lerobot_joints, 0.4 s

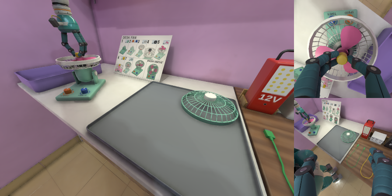R joints 34 90 29 136 123 -74 107, 307 -188 426, 39 63 -67, 79 -60 -11, 126, tips 0 -75 146, 12 74 147, -12 74 147. L joints -10 88 30 73 -93 97 111, 293 697 188, 0 0 -100, -66 75 0, 20, tips 0 19 146, 12 -18 146, -12 -18 146. Torso joints 467. Base. Head 46 32. Camera 169 64 258, 59 61 -53, 72 -70 0
{"right_j1.pos": 34.3, "right_j2.pos": 90.3, "right_j3.pos": 28.9, "right_j4.pos": 136.0, "right_j5.pos": 123.4, "right_j6.pos": -73.6, "right_j7.pos": 107.1, "right_grip.pos": 100, "right_thumb_x.pos": 0.0, "right_thumb_y.pos": -74.9, "right_thumb_z.pos": 145.6, "right_index_x.pos": 11.5, "right_index_y.pos": 73.6, "right_index_z.pos": 146.7, "right_middle_x.pos": -11.5, "right_middle_y.pos": 73.6, "right_middle_z.pos": 146.7, "left_j1.pos": -10.0, "left_j2.pos": 88.4, "left_j3.pos": 29.6, "left_j4.pos": 73.4, "left_j5.pos": -92.8, "left_j6.pos": 97.2, "left_j7.pos": 110.8, "left_grip.pos": 15, "left_thumb_x.pos": 0.0, "left_thumb_y.pos": 18.5, "left_thumb_z.pos": 145.7, "left_index_x.pos": 11.5, "left_index_y.pos": -17.7, "left_index_z.pos": 146.2, "left_middle_x.pos": -11.5, "left_middle_y.pos": -18.5, "left_middle_z.pos": 146.2, "t1.pos": 467.4, "forward.pos": 0.0, "left.pos": 0.0, "turn_left.pos": 0.0, "pan.pos": 45.9, "tilt.pos": 32.1}

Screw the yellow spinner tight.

{"right_j1.pos": 34.3, "right_j2.pos": 90.2, "right_j3.pos": 29.1, "right_j4.pos": 136.0, "right_j5.pos": 123.5, "right_j6.pos": -73.7, "right_j7.pos": 107.1, "right_grip.pos": 100, "right_thumb_x.pos": 0.0, "right_thumb_y.pos": -74.9, "right_thumb_z.pos": 145.6, "right_index_x.pos": 11.5, "right_index_y.pos": 73.6, "right_index_z.pos": 146.8, "right_middle_x.pos": -11.5, "right_middle_y.pos": 73.6, "right_middle_z.pos": 146.8, "left_j1.pos": -10.8, "left_j2.pos": 88.8, "left_j3.pos": 30.0, "left_j4.pos": 73.7, "left_j5.pos": -92.3, "left_j6.pos": 96.6, "left_j7.pos": 59.6, "left_grip.pos": 3, "left_thumb_x.pos": 0.0, "left_thumb_y.pos": 8.3, "left_thumb_z.pos": 141.7, "left_index_x.pos": 11.5, "left_index_y.pos": -12.0, "left_index_z.pos": 144.0, "left_middle_x.pos": -11.5, "left_middle_y.pos": -12.7, "left_middle_z.pos": 144.2, "t1.pos": 467.2, "forward.pos": -0.1, "left.pos": -0.1, "turn_left.pos": 0.0, "pan.pos": 45.8, "tilt.pos": 32.1}
